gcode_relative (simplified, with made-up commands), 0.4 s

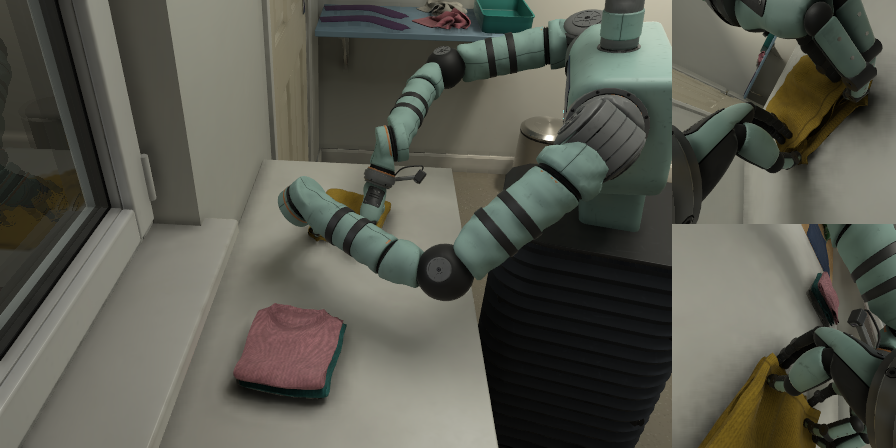R 443 163 823, 21 -8 -97, 0 100 -8, 18, tips 13 24 104, 18 54 105, 4 56 105. L 544 162 823, 17 -21 -96, 2 98 -21, 21, tips 13 -23 104, 18 -56 105, 4 -58 105. Base. Camera 200 1105 1542, 25 -78 -58, -95 -32 1

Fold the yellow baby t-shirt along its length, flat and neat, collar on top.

T1 G91 G1 X-0.2 Y-4.2 Z0.7 A-1.5 B0.3 C0.0 S0.0
T1 M100 (thumb) 0.8 15.0 -4.8
T1 M100 (index) 0.0 -12.2 -3.8
T1 M100 (middle) 0.0 -5.8 -2.1
T2 G91 G1 X-0.3 Y-4.2 Z0.5 A-4.0 B0.1 C0.0 S11.3
T2 M100 (thumb) 0.2 -3.5 0.1
T2 M100 (index) 0.0 7.1 0.5
T2 M100 (middle) 0.0 7.1 1.1
